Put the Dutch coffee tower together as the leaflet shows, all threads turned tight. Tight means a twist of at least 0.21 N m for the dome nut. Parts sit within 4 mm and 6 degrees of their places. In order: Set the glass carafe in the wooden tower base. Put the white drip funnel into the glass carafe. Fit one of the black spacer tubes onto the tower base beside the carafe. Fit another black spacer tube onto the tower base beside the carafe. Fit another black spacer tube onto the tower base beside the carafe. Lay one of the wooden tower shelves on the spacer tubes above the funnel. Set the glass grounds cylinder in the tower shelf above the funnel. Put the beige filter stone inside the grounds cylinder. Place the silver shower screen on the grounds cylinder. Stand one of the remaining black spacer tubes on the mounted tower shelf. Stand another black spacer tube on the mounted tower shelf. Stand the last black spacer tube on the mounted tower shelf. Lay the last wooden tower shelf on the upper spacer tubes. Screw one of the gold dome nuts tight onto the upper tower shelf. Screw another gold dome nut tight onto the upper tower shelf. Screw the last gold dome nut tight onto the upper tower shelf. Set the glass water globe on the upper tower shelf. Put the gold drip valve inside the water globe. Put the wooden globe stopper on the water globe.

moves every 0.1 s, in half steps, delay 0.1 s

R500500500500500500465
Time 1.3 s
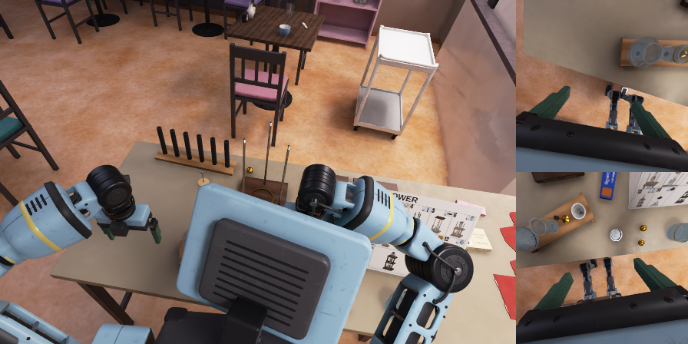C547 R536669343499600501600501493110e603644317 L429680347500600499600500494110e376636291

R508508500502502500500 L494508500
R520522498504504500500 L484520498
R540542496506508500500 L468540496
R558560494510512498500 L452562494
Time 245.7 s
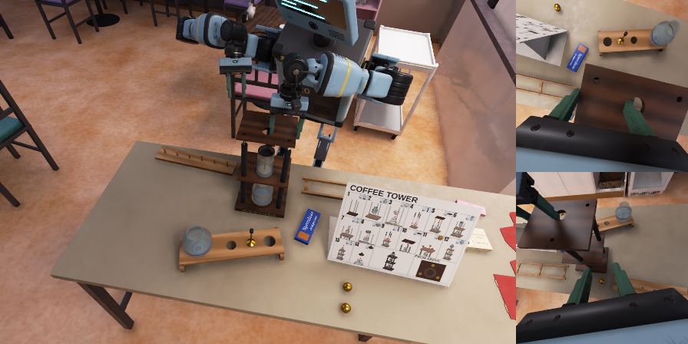C547 R489651472508576436401500488038e435633562 L530659430497598479401500514075e608618446

L500510500e502498500
L500510500
R500500500 L500500500
hold
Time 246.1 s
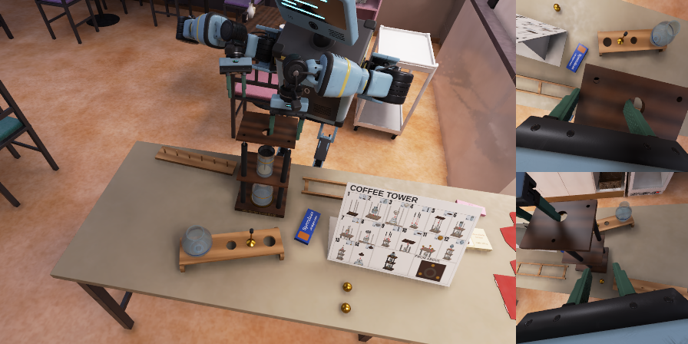C547 R489651472508576436401500488038e435633562 L530660430497598478401500514075e608618446

hold
hold
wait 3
L500500504
L502502506
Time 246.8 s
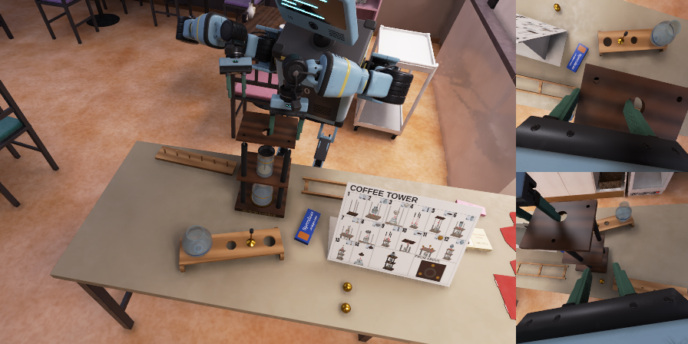C547 R489651472508576436401500488038e435633562 L530660430497598478401500514075e608618446

hold
L504502500
L504502496
L502502494
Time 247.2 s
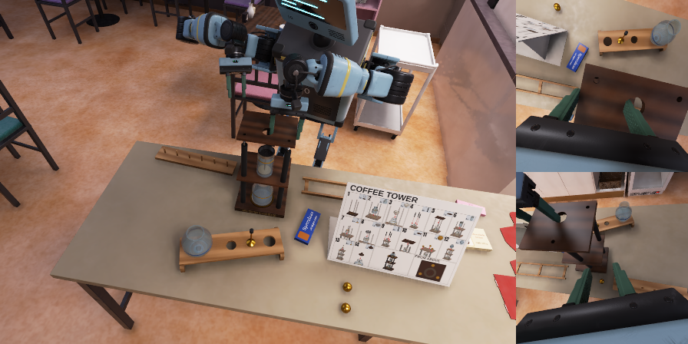C547 R489651472508576436401500488038e435633562 L531660430497598478401500515075e608618446

L498502494
L494502496
L494502500
L494502502
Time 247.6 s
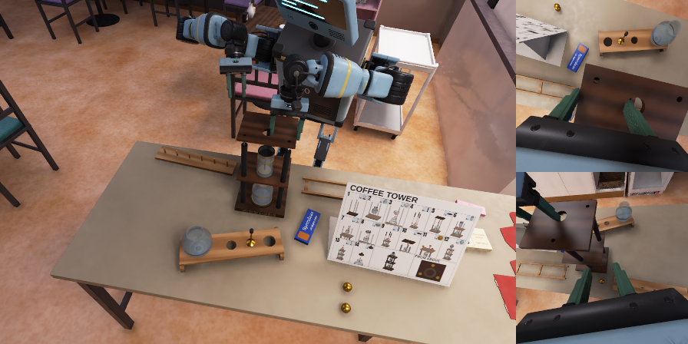C547 R489651472508576436401500488038e435633562 L531660429497598479401500514076e608618446

L496502504
L498502506
L502502506
L504502504
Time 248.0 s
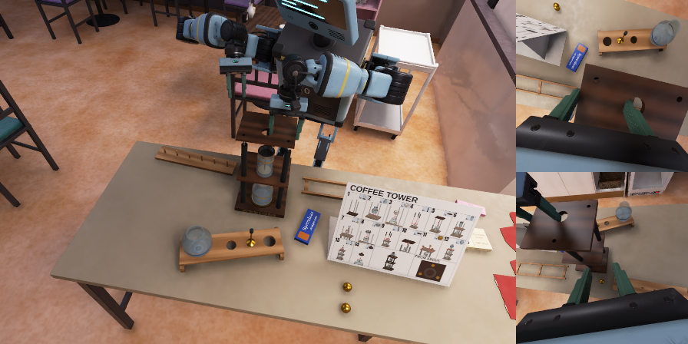C547 R489651472508576436401500488038e435633562 L530660430497598479401500514076e607618446

L504502500
L502504496
L500506496
L500508496
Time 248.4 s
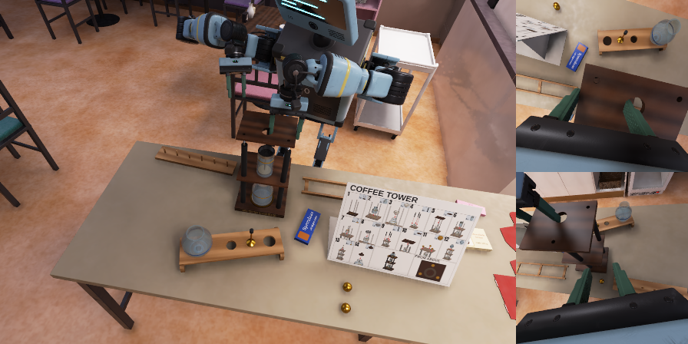C547 R489651472508576436401500488038e435633562 L530660430497598479401500515075e608618446

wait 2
L500502496
L502496498
L502494500
L500496504
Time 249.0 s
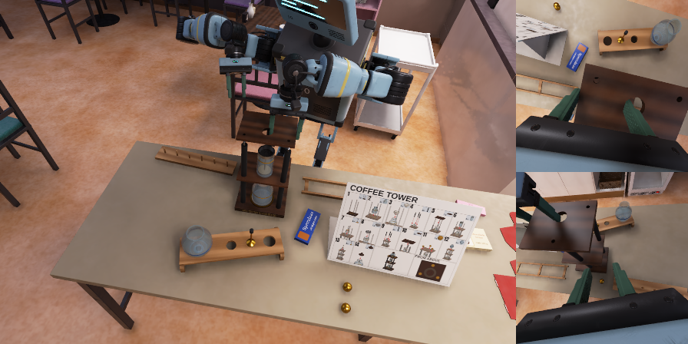C547 R489651472508576436401500488038e435633562 L531660430497598479401500514075e608618446

L500500504
L500502502
L500502502
L502502504
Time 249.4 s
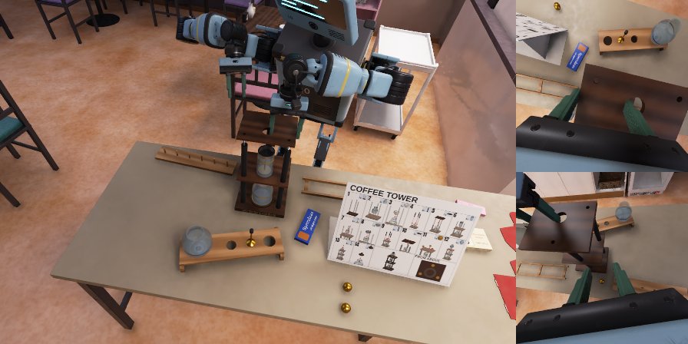C547 R489651472508576436401500488038e435633562 L531660431497598479401500514075e608618446

hold
L504502498
L502502494
hold
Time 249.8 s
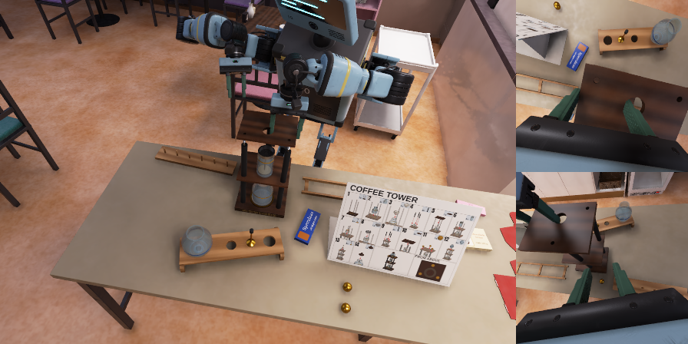C547 R489651472508576436401500488038e435633562 L531660431497598479401500515075e609618445

L498502494
L496502496
L494502498
L494502502
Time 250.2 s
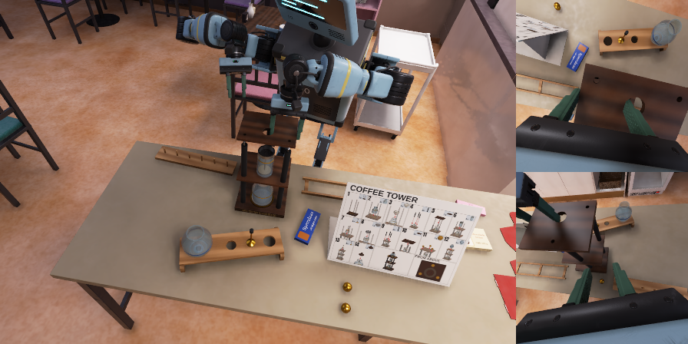C547 R489651472508576436401500488038e435633562 L531660430497598479401500514075e608618445

L496502504
L498502506
L502502506
L504502504
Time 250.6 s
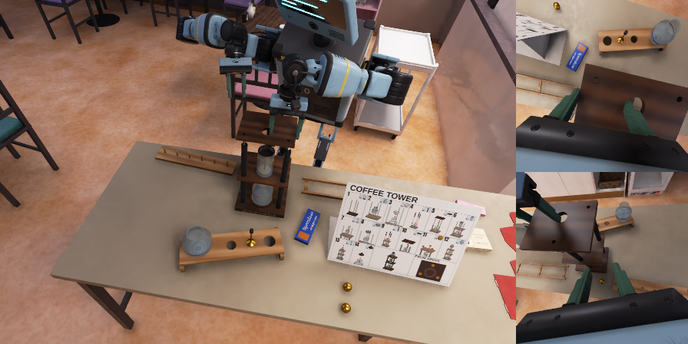C547 R489651472508576436401500488038e435633562 L530660431497598479401500514075e608618446

L502502500
L502504496
L500506496
L500508496
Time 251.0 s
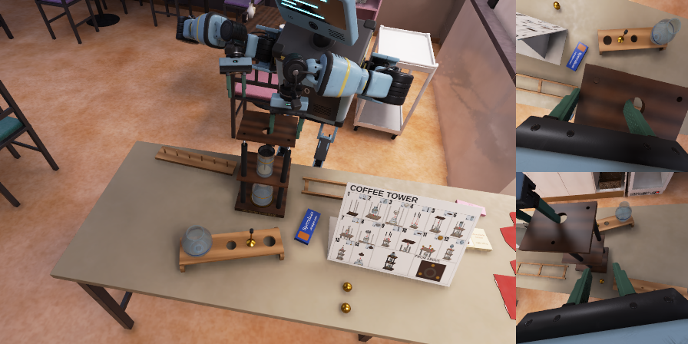C547 R489651472508576436401500488038e435633562 L531660431497598479401500514075e608618445

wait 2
L500502496
L500496496
L500494492
L500496490
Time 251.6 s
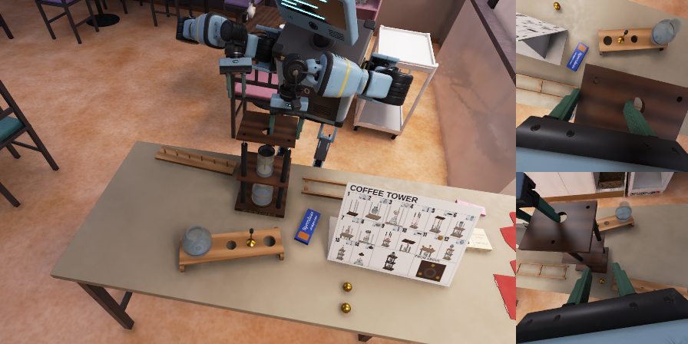C547 R489651472508576436401500488038e435633562 L531660430497598479401500514075e608618445

L498500494
L498502498
L500502502
L502502504
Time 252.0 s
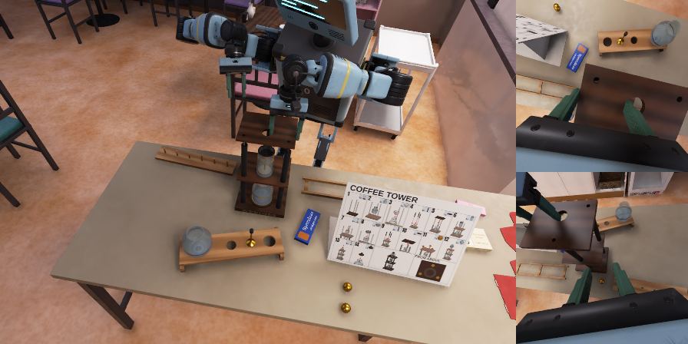C547 R489651472508576436401500488038e435633562 L530660429497598479401500514075e608618445

L504500502
L504500498
L502500496
L500500494
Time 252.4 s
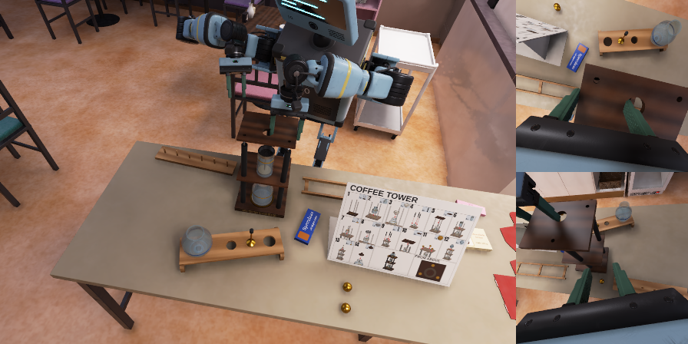C547 R489651472508576436401500488038e435633562 L531660429497598479401500514075e608618445

L498502496
L496502498
L494502500
L494502502
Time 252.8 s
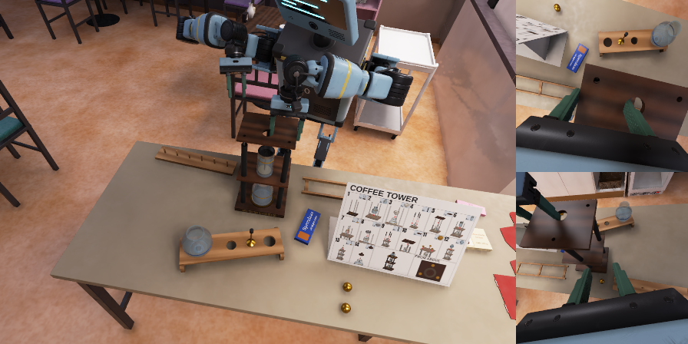C547 R489651472508576436401500488038e435633562 L531660429497598479401500514075e608619445

L496500504
L498500506
L500502506
L504502504
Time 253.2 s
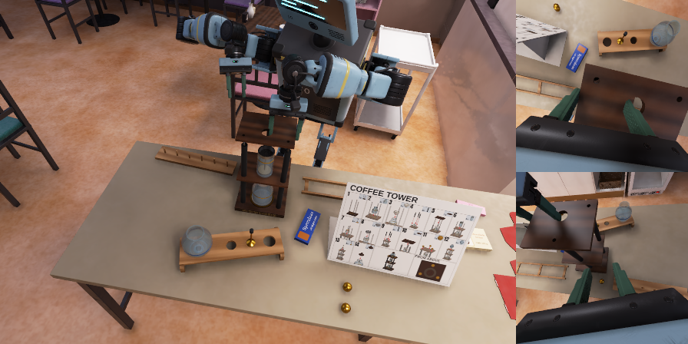C547 R489651472508576436401500488038e435633562 L530660429497598478401500514075e607619445

L504502500
L502504496
L500506496e502494502
L500508496e502494502
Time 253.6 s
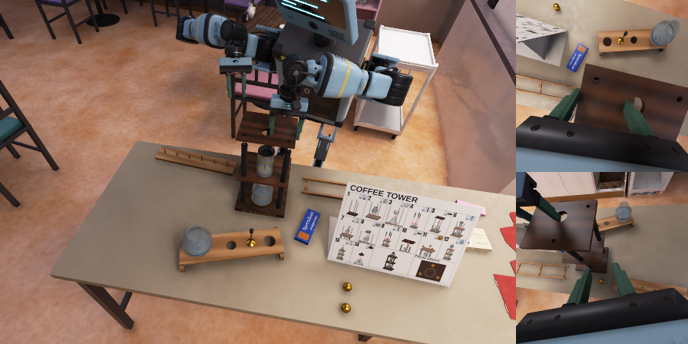C547 R489651472508576436401500488038e435633562 L530660430497598478401500515075e608619445

Le500504498
hold
hold
L500502496
L500496496
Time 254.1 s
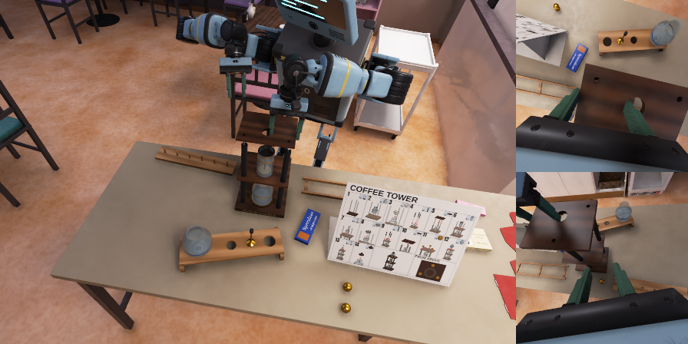C547 R489651472508576436401500488038e435633562 L530660430497598478401500515075e608618446

L502494500
L506496504
L504500504
L502502502
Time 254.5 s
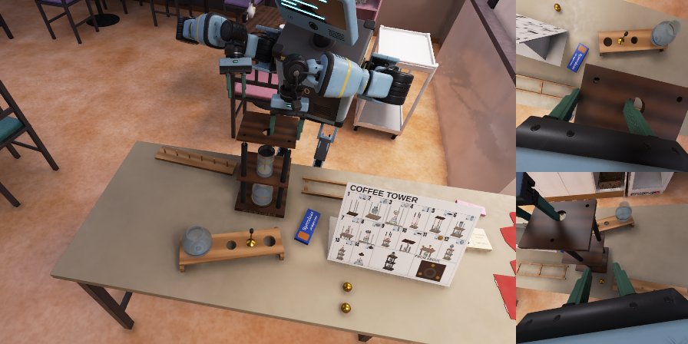C547 R489651472508576436401500488038e435633562 L531660430497598479401500514075e608618445

L500504502
L500502504
L502500502
L504500498
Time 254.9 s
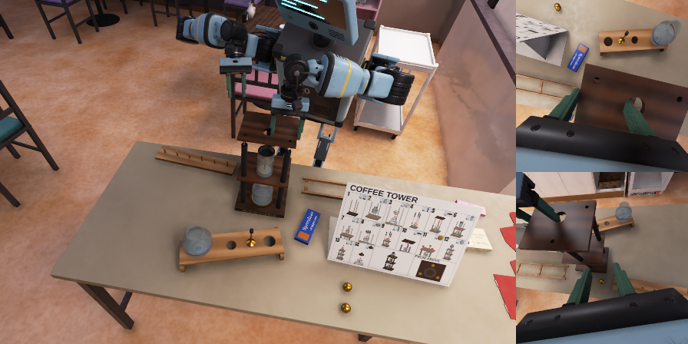C547 R489651472508576436401500488038e435633562 L531660430497598479401500514075e609618445

hold
L500500496
L498502494
L494500496
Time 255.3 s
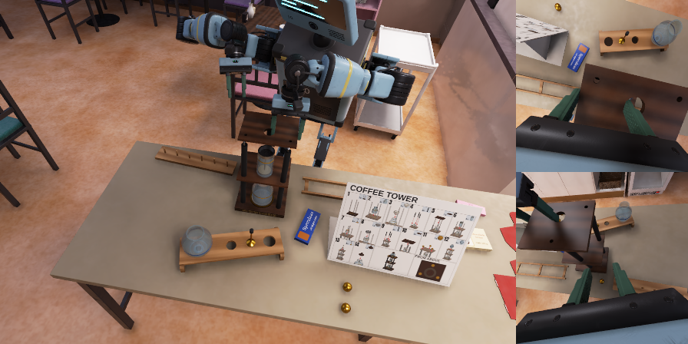C547 R489651472508576436401500488038e435633562 L532660430497598479401500514075e609618445

L494500500
L496502504
L498500506
L498500506
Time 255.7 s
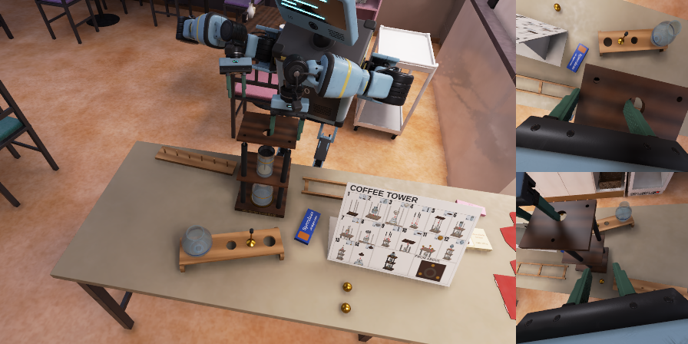C547 R489651472508576436401500488038e435633562 L531660429497598479401500514075e608618445

L502500504
L504502504
L504502500
L502504496
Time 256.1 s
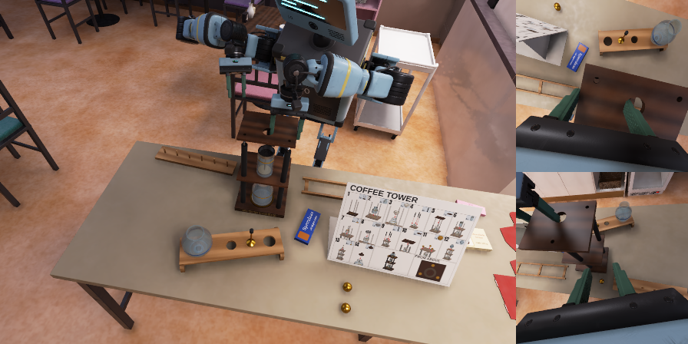C547 R489651472508576436401500488038e435633562 L531660430497598479401500514075e609618445

L500506496
L500508496
hold
hold
L500502496
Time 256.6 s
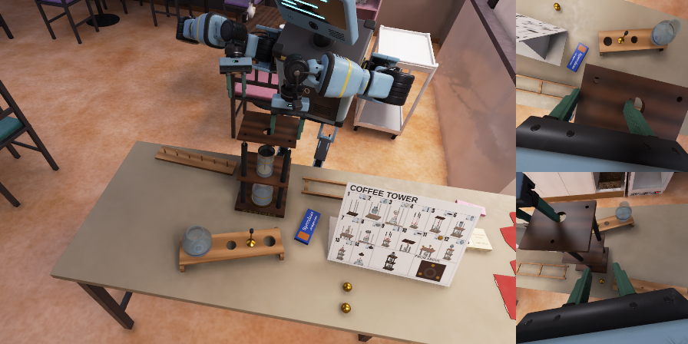C547 R489651472508576436401500488038e435633562 L531660430497598478401500515075e609618445

L500496496
L494494498
L490496502
L492500504
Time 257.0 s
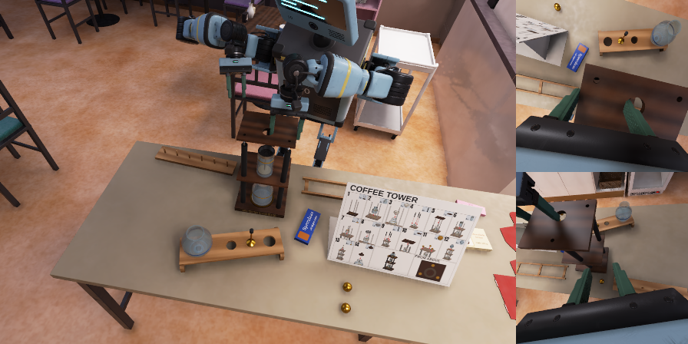C547 R489651472508576436401500488038e435633562 L530660430497598479401500514075e608618445

L498504502
hold
L502500502
L502500502
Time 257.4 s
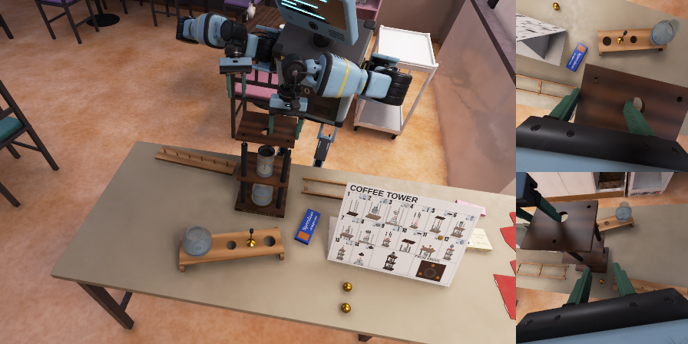C547 R489651472508576436401500488038e435633562 L530660430497598479401500514075e607618446

L504500500
L502500496
L500500494
L498502496
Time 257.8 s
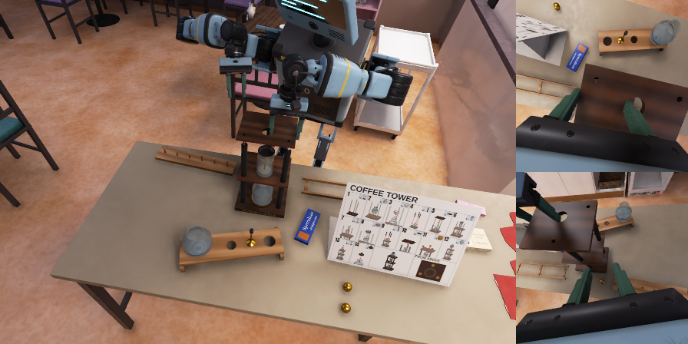C547 R489651472508576436401500488038e435633562 L530660430497598479401500514075e608618445

L494500498
hold
L494500502
L496500504
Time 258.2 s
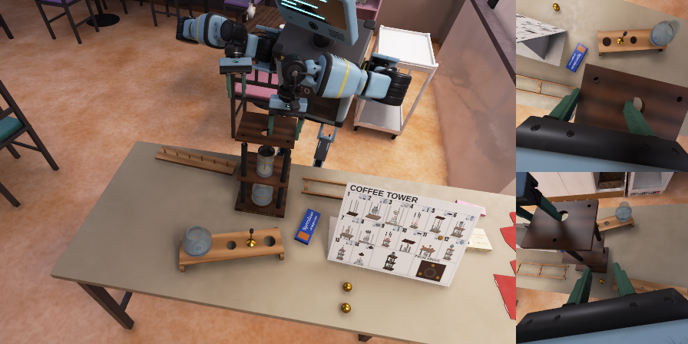C547 R489651472508576436401500488038e435633562 L530660429497598479401500514075e607619446

L500500506
L504500506
L504502504
L502502498
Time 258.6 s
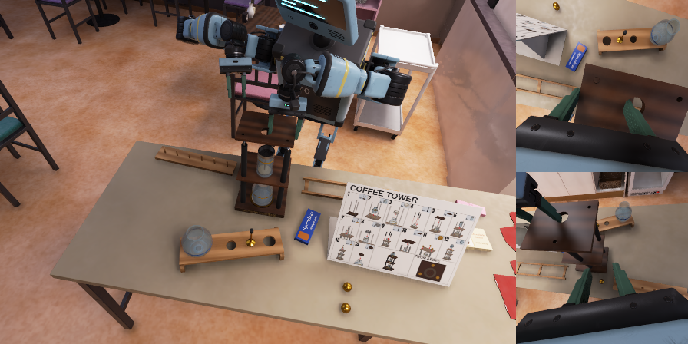C547 R489651472508576436401500488038e435633562 L530660431497598479401500514075e607618446

L502504496
L500506496
L500508496
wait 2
L500502496e502494502
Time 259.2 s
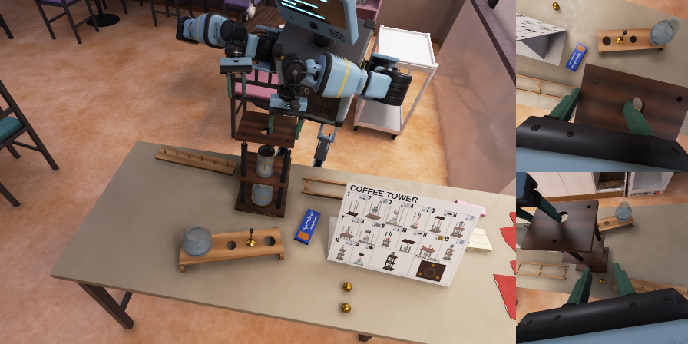C547 R489651472508576436401500488038e435633562 L530660430497598479401500514075e607619445

L500496496
L500484498
L500472502
L500474502
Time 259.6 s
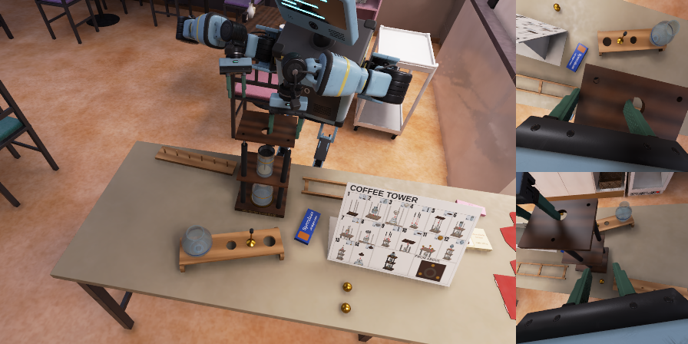C547 R489651472508576436401500488038e435633562 L530658430497598479401500514075e607617446

L500484500
L500492500
L500496500
hold
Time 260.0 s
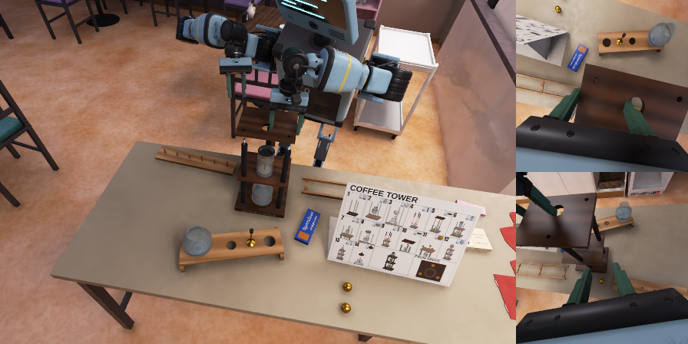C547 R489651472508576436401500488038e435633562 L530655430497598479401500514075e607616447

hold
L496498474
L494498446
L494500436
L494500442
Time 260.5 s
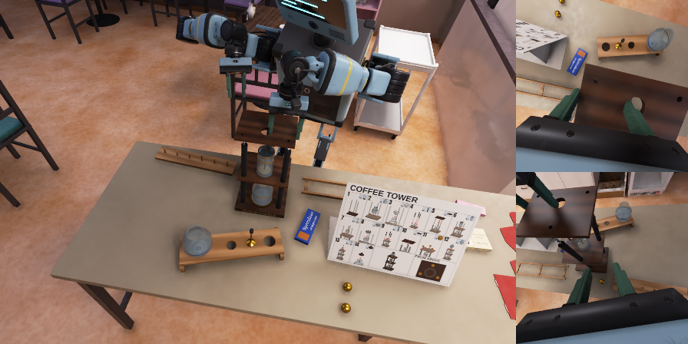C547 R489651472508576436401500488038e435633562 L529655422497598479401500514075e605617447

L496500466
L500498490500500502500
L500498500
hold
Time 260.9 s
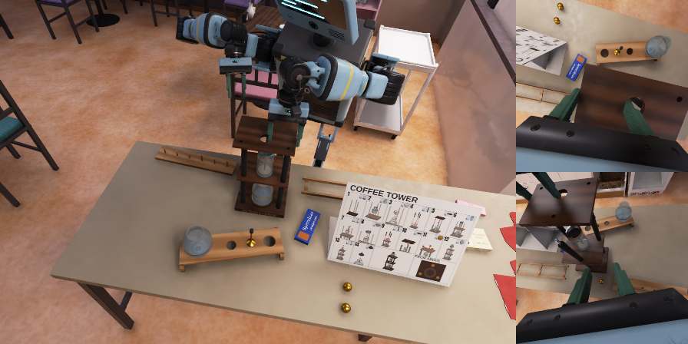C547 R489651472508576436401500488038e435633562 L529655416497598479401500514075e603619447

hold
hold
hold
L502500506
L502502514
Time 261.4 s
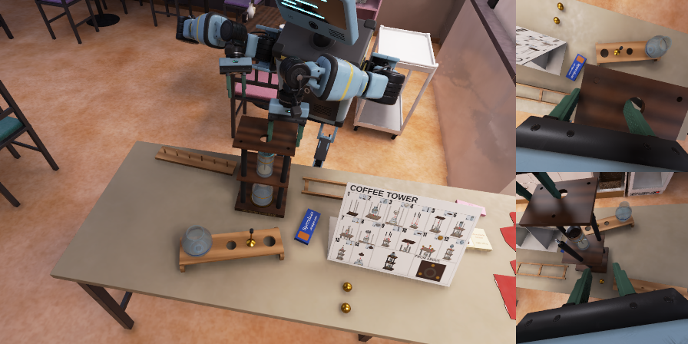C547 R489651472508576436401500488038e435633562 L529655416497598479401500514075e603619447

L506504528e514492498
L508506540e518490498
L510510544e516492496
L508512540500500500500
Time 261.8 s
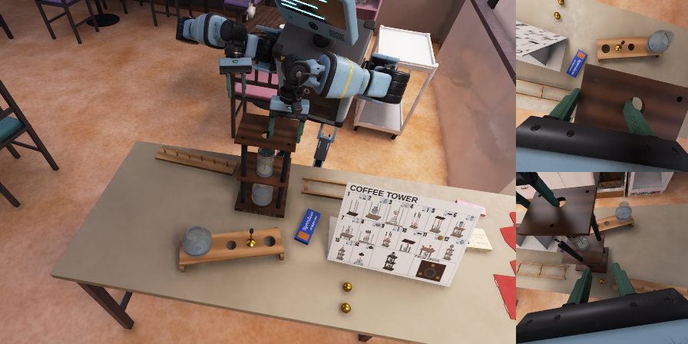C547 R489651472508576436401500488038e435633562 L530657423497598479401500514075e606618446

L506510526
L502510514
L500506506
hold
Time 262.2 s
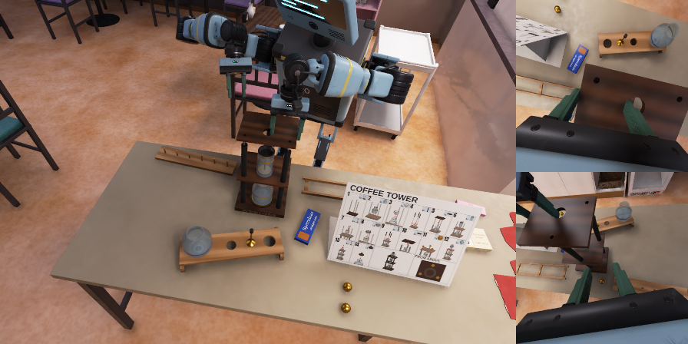C547 R489651472508576436401500488038e435633562 L531659428497598479401500514075e608617446

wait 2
L500502500
L500506500
L500508500
L500510500
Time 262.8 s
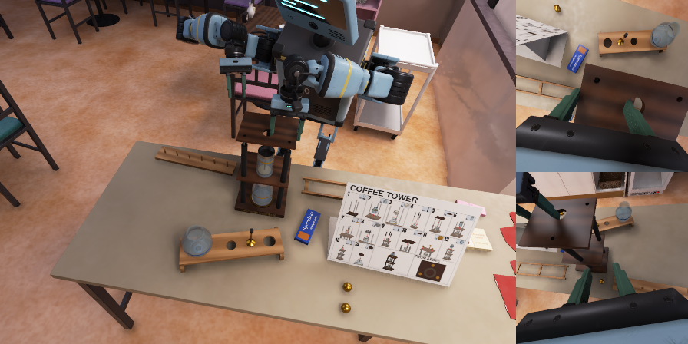C547 R489651472508576436401500488038e435633562 L531660428497598479401500514075e608618445

L500512500
L500500500
hold
hold
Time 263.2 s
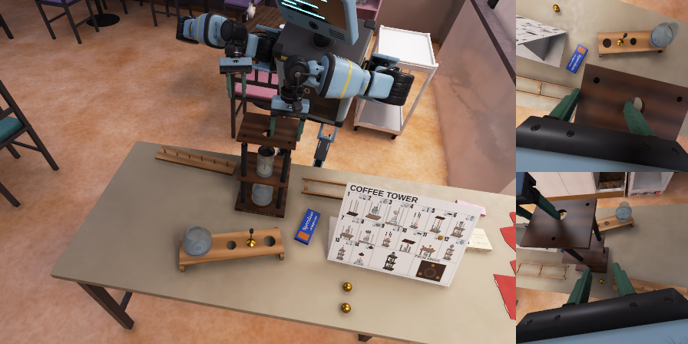C547 R489651472508576436401500488038e435633562 L531660428496598479401500514075e608618445

hold
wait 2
L502500502
L502502504
L502502502
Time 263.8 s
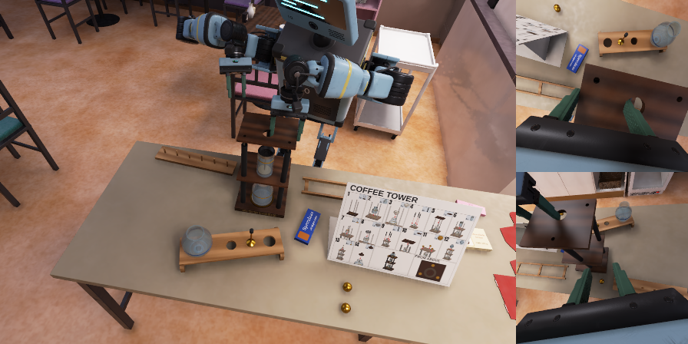C547 R489651472508576436401500488038e435633562 L531660428497598479401500514075e608618445

L504502498
L502502496
L500502494
L498502494
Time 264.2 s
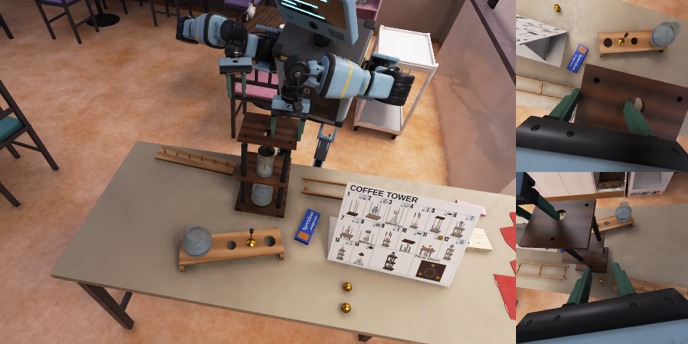C547 R489651472508576436401500488038e435633562 L531660428497598479401500514075e609618445

L496502496
L494500500
L494498502
L496498506
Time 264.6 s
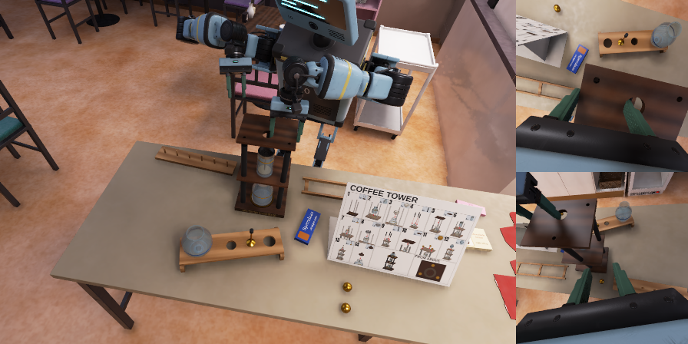C547 R489651472508576436401500488038e435633562 L531661428497598479401500514075e608619445

L498498508
L500498508
L502498508502500502500
L502498504
